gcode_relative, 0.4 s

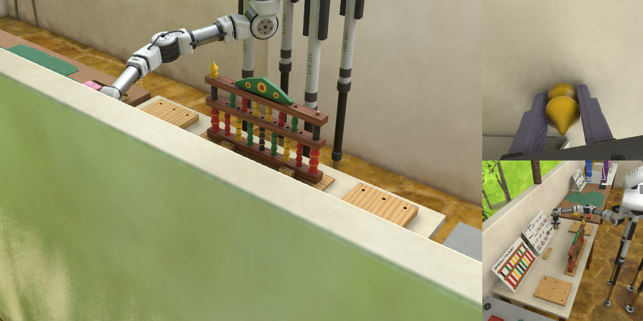R 901 -115 14, 0 0 -100, -96 -27 0, 29. Base. Camera 1877 1232 1139, -64 -52 -57, -63 78 0

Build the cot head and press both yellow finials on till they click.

G91 G1 X-2.2 Y0.5 Z13.0 A0.0 B0.0 C0.0 S0.3
